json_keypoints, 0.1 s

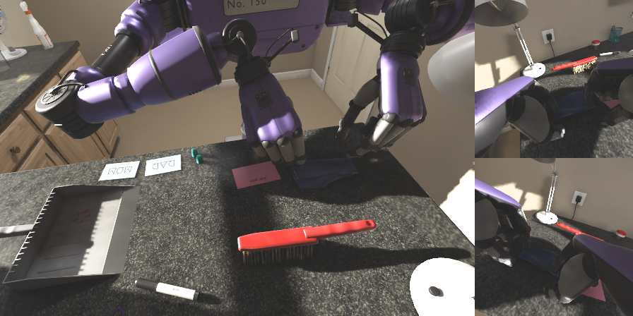R 598 7 944, -6 37 -93, 100 -2 -7, 24, tips 26 46 218, 26 117 220, 11 75 130, -17 71 116, -37 68 104. L 617 151 969, -10 -37 -92, -99 1 11, 24, tips 26 -46 218, 37 -118 220, 2 -76 129, -19 -71 116, -37 -69 105. Camera 1068 -201 1423, -71 5 -70, 14 99 -7
{"right": {"points": [604.4, -37.5, 1055.1, 575.5, 7.2, 945.3, 619.5, 6.6, 942.3], "thumb": [26.3, 46.1, 217.7], "index": [25.6, 117.3, 219.7], "middle": [11.2, 75.5, 130.0], "ring": [-17.3, 70.8, 115.7], "little": [-37.2, 68.2, 104.3]}, "left": {"points": [628.9, 195.3, 1080.2, 594.5, 151.0, 971.8, 638.5, 150.5, 967.1], "thumb": [26.4, -46.3, 217.5], "index": [36.8, -117.8, 219.8], "middle": [2.4, -75.7, 129.3], "ring": [-18.8, -70.6, 116.0], "little": [-37.4, -68.7, 104.5]}}

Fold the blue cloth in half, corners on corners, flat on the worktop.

{"right": {"points": [604.4, -37.6, 1054.8, 575.6, 7.2, 945.1, 619.4, 6.5, 942.1], "thumb": [26.4, 46.1, 217.7], "index": [23.1, 116.0, 219.0], "middle": [11.0, 75.9, 130.5], "ring": [-17.4, 71.1, 115.0], "little": [-36.7, 68.2, 104.2]}, "left": {"points": [629.0, 195.3, 1080.2, 594.4, 151.0, 971.8, 638.8, 150.5, 967.0], "thumb": [26.7, -46.6, 217.6], "index": [35.8, -117.3, 219.7], "middle": [2.3, -76.2, 129.7], "ring": [-19.0, -70.7, 115.9], "little": [-36.4, -68.8, 104.4]}}
